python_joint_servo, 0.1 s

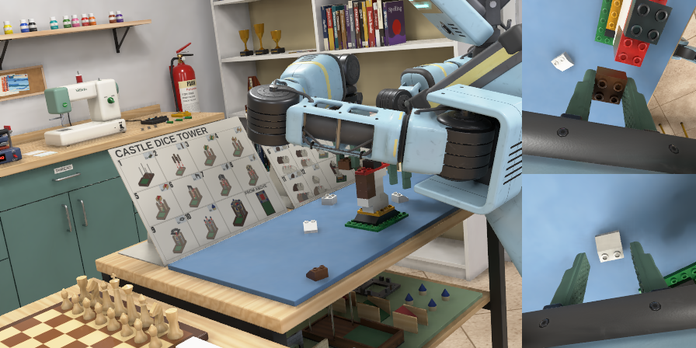R joints 135 38 -106 114 -83 79 6, 462 -153 884, 1 0 -100, -92 38 -1, 48. L joints 134 27 -85 108 104 -96 -7, 445 77 995, 0 0 -100, -100 -1 0, 31. Torso joints 358. Base. Camera -439 1209 1328, 70 -68 -23, -71 -69 -12
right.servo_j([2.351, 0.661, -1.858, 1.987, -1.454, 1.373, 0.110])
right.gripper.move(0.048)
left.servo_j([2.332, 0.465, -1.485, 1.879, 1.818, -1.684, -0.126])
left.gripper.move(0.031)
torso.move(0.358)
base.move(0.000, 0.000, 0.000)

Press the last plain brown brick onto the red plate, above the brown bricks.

right.servo_j([2.357, 0.661, -1.854, 1.987, -1.450, 1.377, 0.111])
left.servo_j([2.372, 0.392, -1.482, 1.869, 1.860, -1.674, -0.076])
left.gripper.move(0.001)
torso.move(0.355)
